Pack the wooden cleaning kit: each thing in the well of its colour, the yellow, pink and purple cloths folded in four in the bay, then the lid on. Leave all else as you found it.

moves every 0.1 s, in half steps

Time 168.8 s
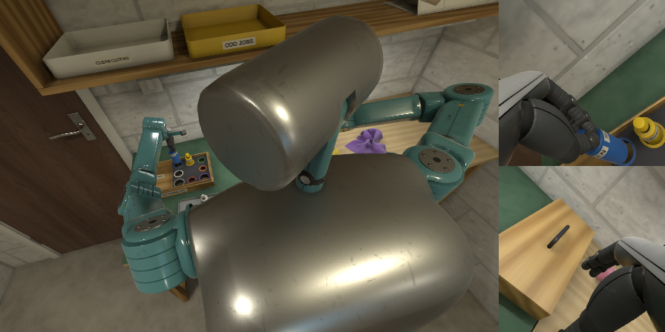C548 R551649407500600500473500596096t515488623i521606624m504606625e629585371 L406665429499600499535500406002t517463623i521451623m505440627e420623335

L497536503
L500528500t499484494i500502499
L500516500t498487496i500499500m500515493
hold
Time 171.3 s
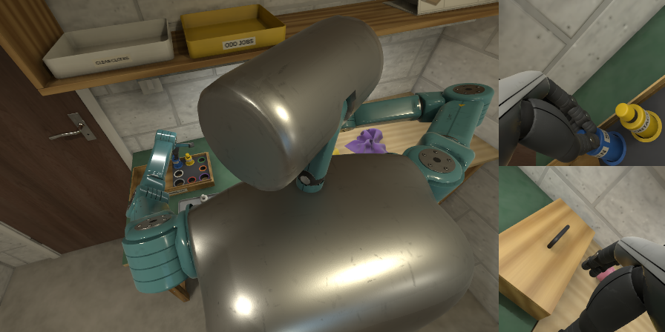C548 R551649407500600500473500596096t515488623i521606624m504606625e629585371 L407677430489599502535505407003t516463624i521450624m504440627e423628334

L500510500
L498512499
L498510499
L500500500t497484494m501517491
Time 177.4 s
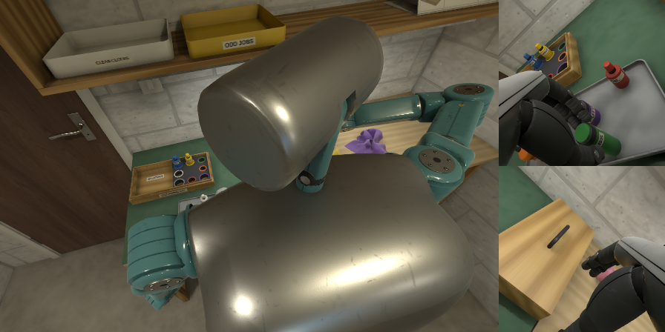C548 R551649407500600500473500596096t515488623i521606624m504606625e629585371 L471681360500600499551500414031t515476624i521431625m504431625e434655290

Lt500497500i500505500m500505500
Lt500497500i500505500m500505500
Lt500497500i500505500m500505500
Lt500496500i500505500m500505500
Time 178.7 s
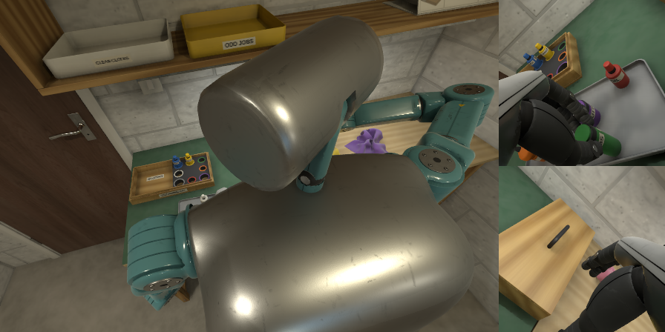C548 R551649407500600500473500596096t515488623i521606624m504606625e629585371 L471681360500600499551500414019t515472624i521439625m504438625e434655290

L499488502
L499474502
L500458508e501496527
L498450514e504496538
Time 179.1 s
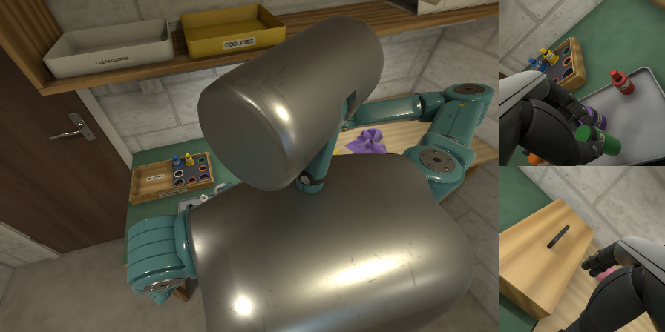C548 R551649407500600500473500596096t515488623i521606624m504606625e629585371 L471674362500600500551500414019t515472624i521439625m504438625e434655293

L498450524e508496546
L492456537
L479472556500502500500
L466488572500504500500
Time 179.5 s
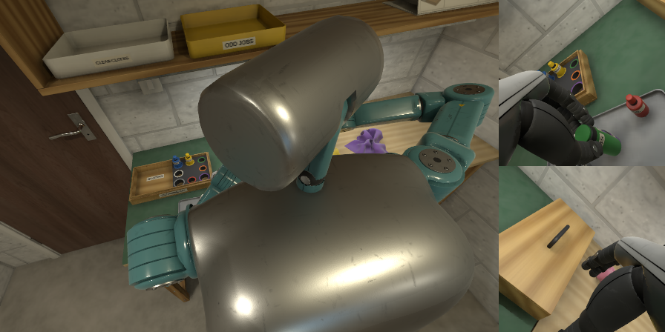C548 R551649407500600500473500596096t515488623i521606624m504606625e629585371 L467667371500600499550500413019t515472624i521439625m504438625e435654303

L460498578500506500500
L458500580500506500500t500487496m501505498
L458500580501506498500t500486496i499509497
L458500580501506498500t501484496m501506498e481476539
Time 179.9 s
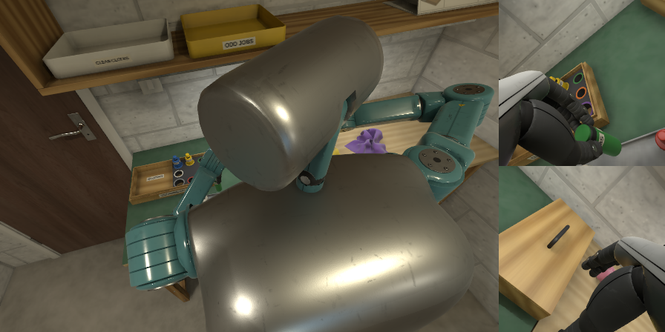C548 R551649407500600500473500596096t515488623i521606624m504606625e629585371 L458667388501600498546498411018t515472624i521439625m504438625e433650311

L458500580500506500500i499510497e483472541
L456500579502504501500
L458500580502504501500
L458500580502506501500
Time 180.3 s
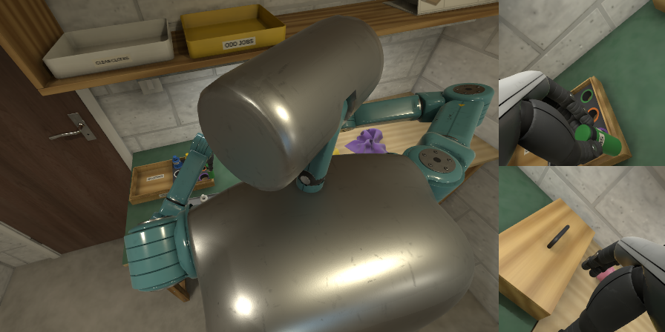C548 R551649407500600500473500596096t515488623i521606624m504606625e629585371 L449667406500600498543498410018t515472624i521439625m504438626e430644321

L458500580502506499500
L458500580501506498500
L458500580500506500500
L460500580502506501500
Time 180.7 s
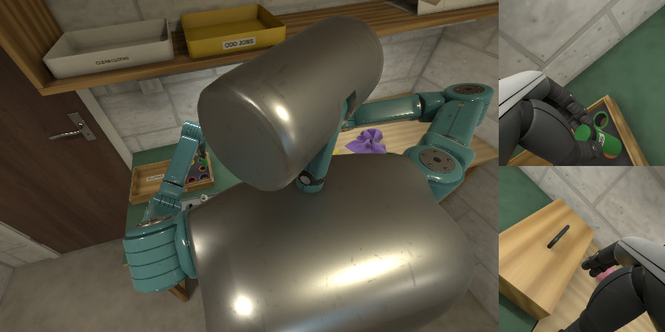C548 R551649407500600500473500596096t515488623i521606624m504606625e629585371 L440666423501600497539497408018t515472624i521439625m504438626e431636331

L460502580502506501500
L461506577502506501500
L472518552
L485530525
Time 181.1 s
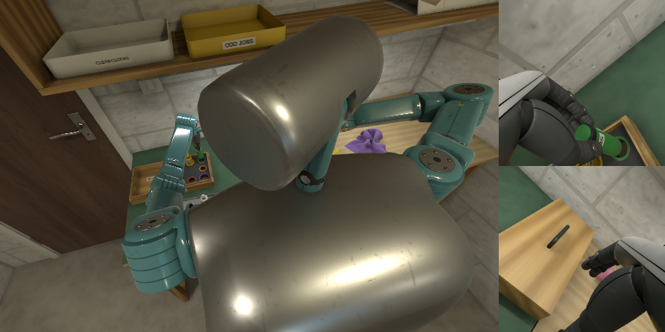C548 R551649407500600500473500596096t515488623i521606624m504606625e629585371 L433669436501600497536497407018t515472624i521439625m504438626e434626342

L495528509
L499518502t501487496i500508497m500505498
L500508500t501490497i500506498
hold
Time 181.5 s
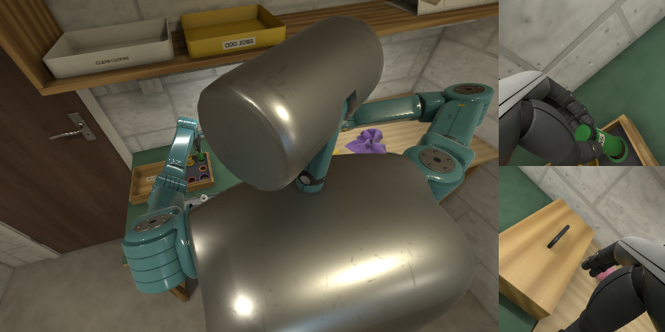C548 R551649407500600500473500596096t515488623i521606624m504606625e629585371 L432672437501600498536498407019t515472624i521439625m504438626e436626342

hold
Lt501489497m500504498
L500502500
L500504500499500502500
L500504500
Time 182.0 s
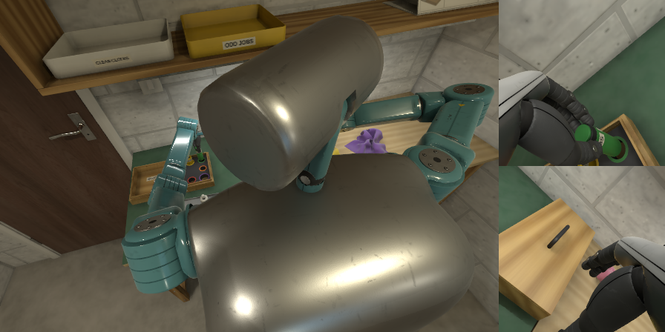C548 R551649407500600500473500596096t515488623i521606624m504606625e629585371 L432673437500600498536498407019t515472624i521439625m504438625e436626342

L500504500499502502500
L500506500499502502500
L501510498499500502500
L501512498
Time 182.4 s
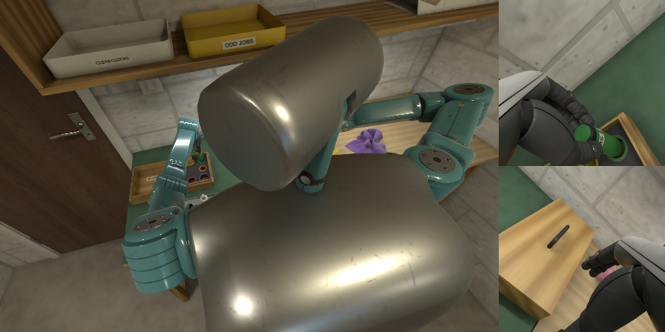C548 R551649407500600500473500596096t515488623i521606624m504606625e629585371 L432674437499600498535498406019t515472624i521439625m504438625e436627342

L502512501
L502512501
L500510500
L500510500
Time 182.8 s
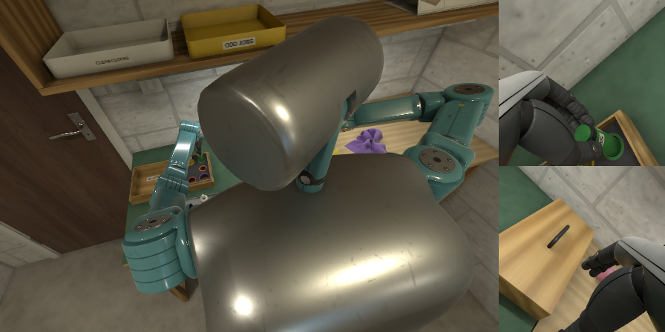C548 R551649407500600500473500596096t515488623i521606624m504606625e629585371 L432676437499600498535498406019t515472624i521439625m504438625e437627342

L500512500
L500512500
L500512500
L500510500
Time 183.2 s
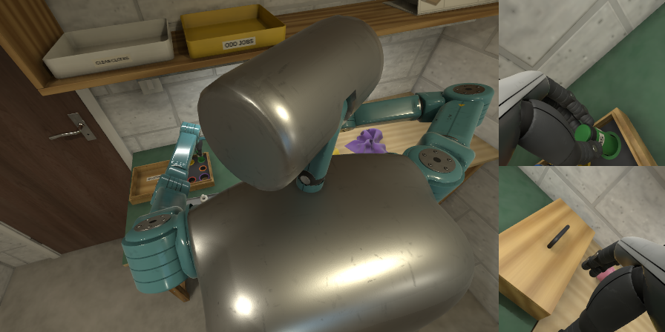C548 R551649407500600500473500596096t515488623i521606624m504606625e629585371 L432679437499600498535498406019t515472624i521439625m504438625e437627342

L500510500
L500508500
L500506500
hold
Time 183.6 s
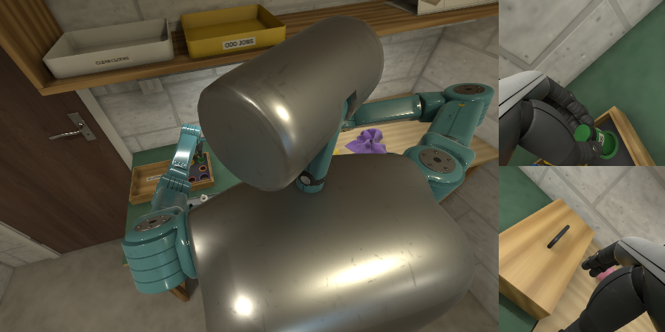C548 R551649407500600500473500596096t515488623i521606624m504606625e629585371 L433680437499600498535498406019t515472624i521439625m504438625e438627342

Lt501488497i499507498m500505499
Lt501486496i499508497m500505498
Lt501484496i499509497m500506498
Lt501488497i500507498m500504498
Lt500496499i500502499m500501499
Lt500501500i500499500m500499500
Lt500502500i500498500m500499500
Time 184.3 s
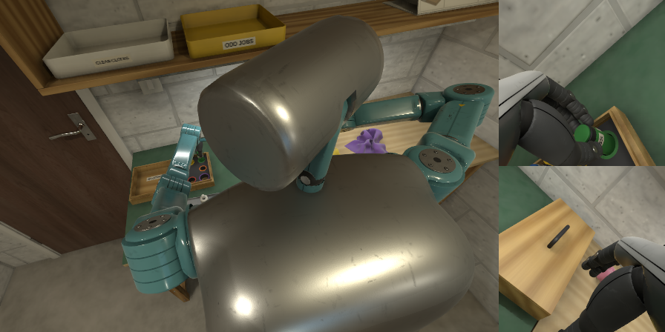C548 R551649407500600500473500596096t515488623i521606624m504606625e629585371 L433680437499600498535498406021t515473624i521438625m504437625e438627342

Lt500502500i500498500m500498500
Lt500502500i500497500m500497500
Lt500505500i500493500m500493500
Lt500509500i500489500m500489500
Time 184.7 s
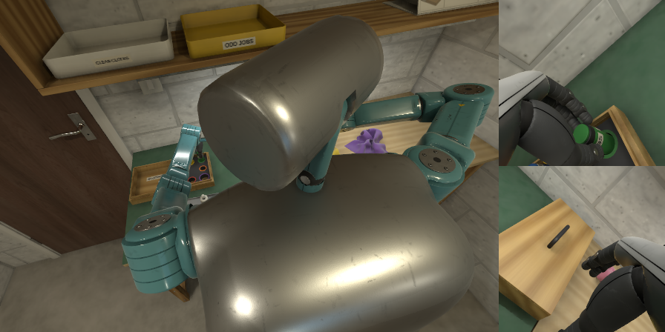C548 R551649407500600500473500596096t515488623i521606624m504606625e629585371 L433681437499600498535498406029t515477624i521432625m503432625e438627342

Lt500506500
hold
Lm501498500
hold
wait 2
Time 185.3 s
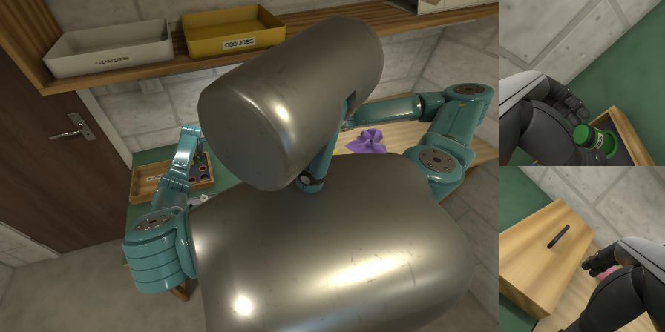C548 R551649407500600500473500596096t515488623i521606624m504606625e629585371 L433681437499600498535498406042t515482624i521425625m504425625e438627342

L498486499
L499470498t501503500i500497500m500497500
L499456487
L499454471
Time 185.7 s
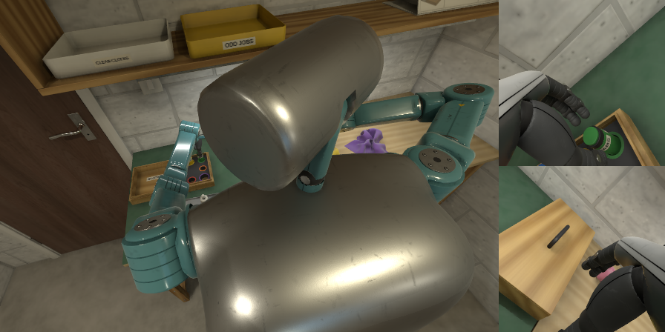C548 R551649407500600500473500596096t515488623i521606624m504606625e629585371 L432675436499600498535498406046t515483624i521423625m504422625e436628341

L499472442500502500500t500501500e455532451
L499494419500504500500
L498504406
L499506404501502498500
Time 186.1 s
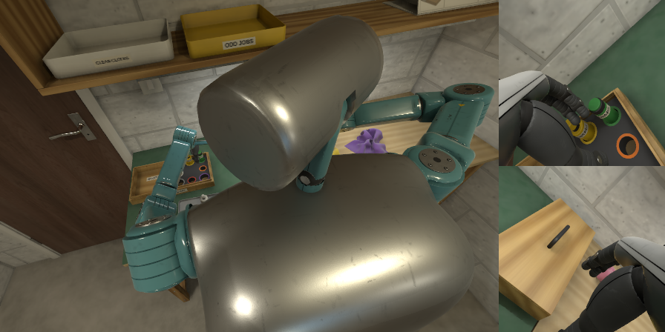C548 R551649407500600500473500596096t515488623i521606624m504606625e629585371 L432672420498600499534499406047t515484624i521422625m504422625e426636327

L499506404499504498500
L496506406
L496506406498502499500
L498506406500504500500
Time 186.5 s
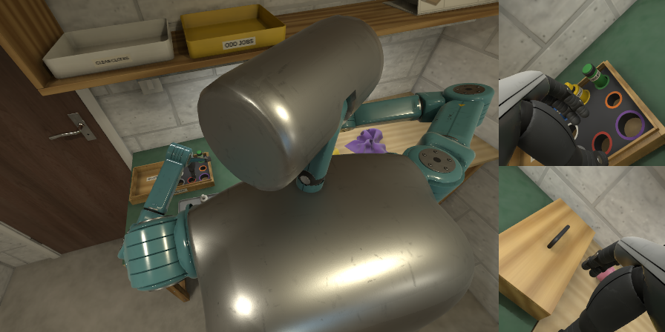C548 R551649407500600500473500596096t515488623i521606624m504606625e629585371 L432673400499600499532500405047t515484624i521422625m504422625e419642309

L498506406
L496506406501502498500e463496414
L497506404499502498500e464488412
L499506404498504499500e468482411
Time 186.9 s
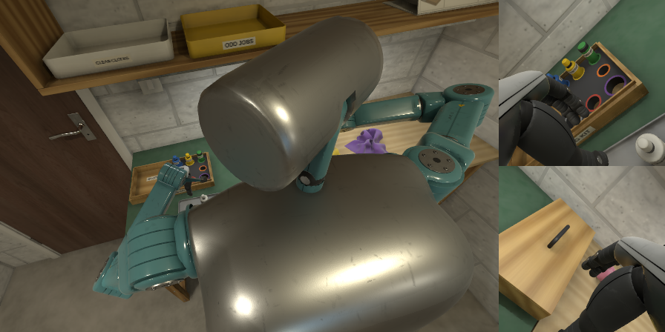C548 R551649407500600500473500596096t515488623i521606624m504606625e629585371 L432674379500600500530500404047t515484624i521422625m504422625e412642290

L498506406500504500500e470474409
L497508410e474468410
L498516431
L500526454498502499500
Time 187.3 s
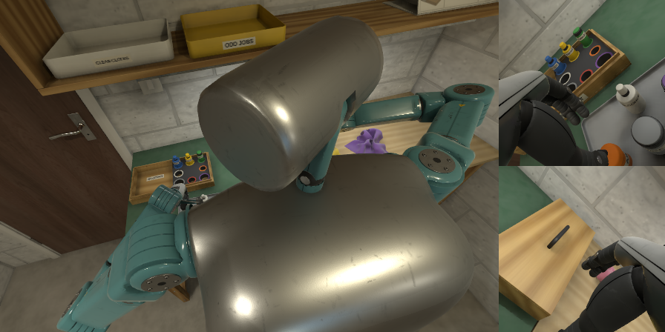C548 R551649407500600500473500596096t515488623i521606624m504606625e629585371 L432675361500600501528501404047t515484624i521422625m504422625e407636271

L500534477
L500536494
L500538500
L499534502
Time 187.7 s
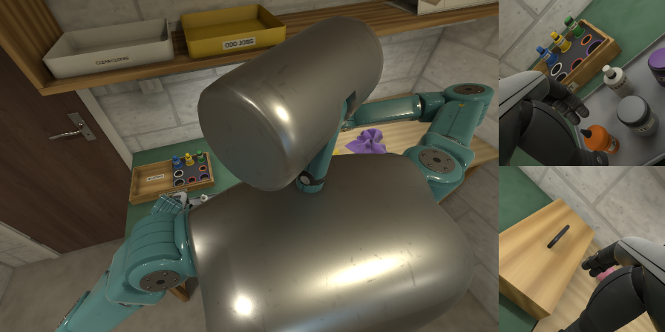C548 R551649407500600500473500596096t515488623i521606624m504606625e629585371 L432683358500600500527500404047t515485624i521422625m504422625e408637267

L500526500
L500516500
hold
hold
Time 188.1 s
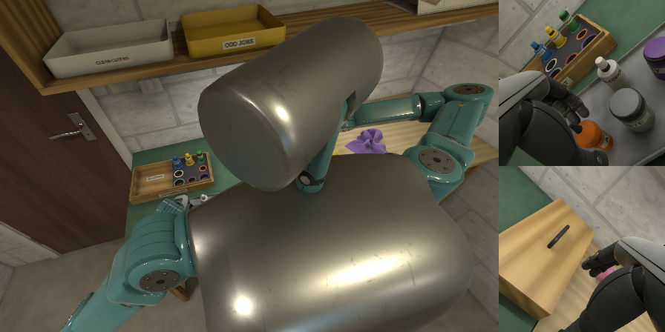C548 R551649407500600500473500596096t515488623i521606624m504606625e629585371 L432687358500600500527500404047t515485624i521422625m504422625e409638267

hold
Lt500495500i500505500m500505500
hold
Lt500495500m500505500
Lt500496500i500504500m500505500
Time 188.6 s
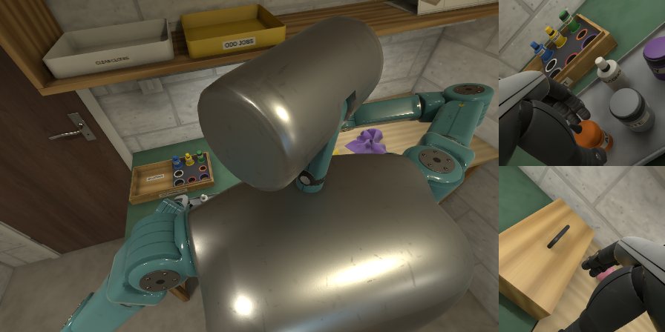C548 R551649407500600500473500596096t515488623i521606624m504606625e629585371 L432687358500600500527500404039t515480624i521427625m504426625e409638267

Lt500497500i500504500m500505500
Lt500497500i500504500m500505500
Lt500496500i500504500m500505500
Li500504500m500505500
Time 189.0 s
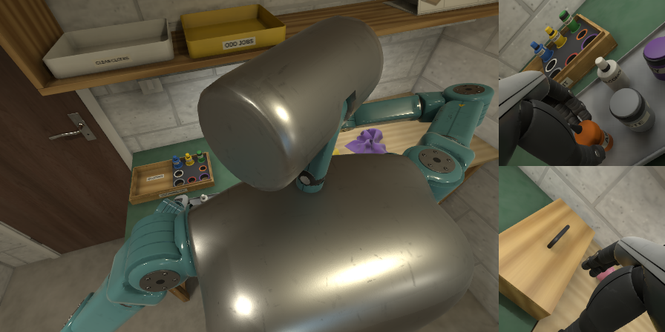C548 R551649407500600500473500596096t515488623i521606624m504606625e629585371 L432687358500600500527500404030t516477624i521431625m504432625e409638267

Lt500496500i500504500m500505500
Lt499500500i499500500m500501500
Lt500494499i500502499m500501499
Lt500489497i500505498m500502498
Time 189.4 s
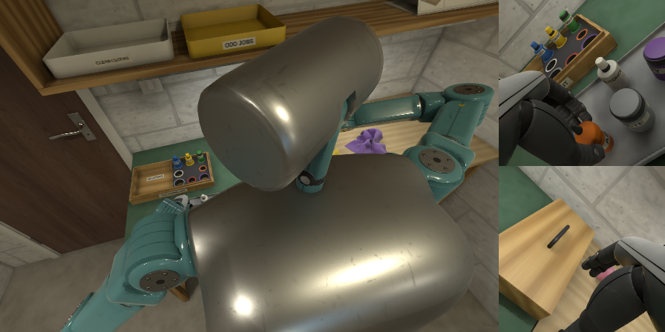C548 R551649407500600500473500596096t515488623i521606624m504606625e629585371 L432687358500600500527500404027t515475624i521433625m504434625e409638267

Lt501485496i500508498m500504498
hold
Lt501487497i499509498m500506499
hold
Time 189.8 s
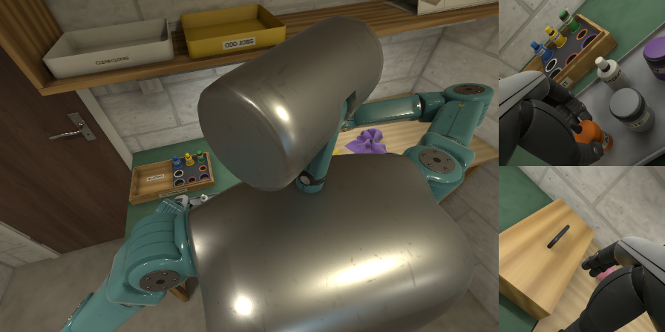C548 R551649407500600500473500596096t515488623i521606624m504606625e629585371 L432687358500600500527500404025t515474624i521434625m504434625e409638267

hold
Lm500505498
hold
L500494500
L499482502
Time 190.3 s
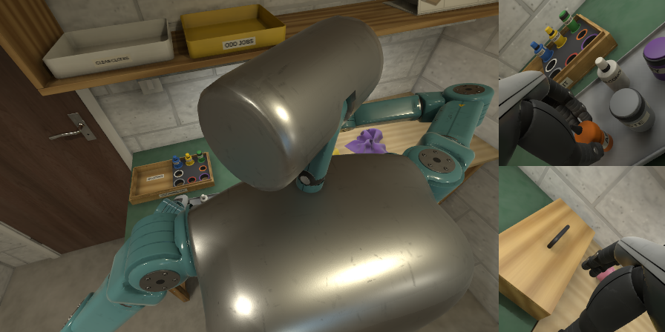C548 R551649407500600500473500596096t515488623i521606624m504606625e629585371 L432686358500600500527500404025t515474624i521434625m504435625e409638267

L498468506
L497456510
L499452520
L498456532500498500500
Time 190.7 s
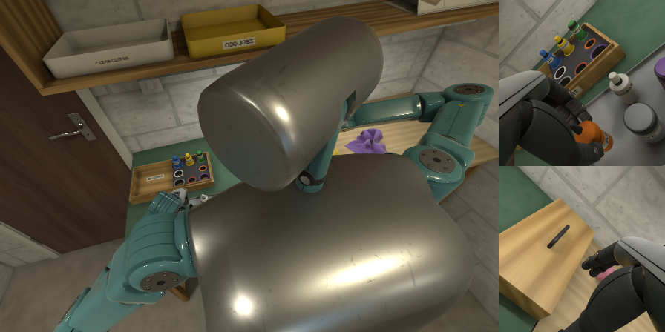C548 R551649407500600500473500596096t515488623i521606624m504606625e629585371 L431678360500600500527500404025t515474624i521434625m504435625e407637271

L499468549500490500500
L502486569500482500500
L507496583500476500500
L508498585500474500500
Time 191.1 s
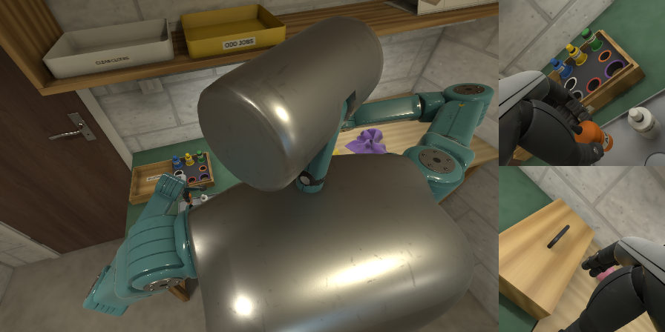C548 R551649407500600500473500596096t515488623i521606624m504606625e629585371 L431674374500600500538500408025t515474624i521434625m504435625e413643286

L508498585500474500500
L508500585499474502500
L510500586499474502500
L510500586502474501500
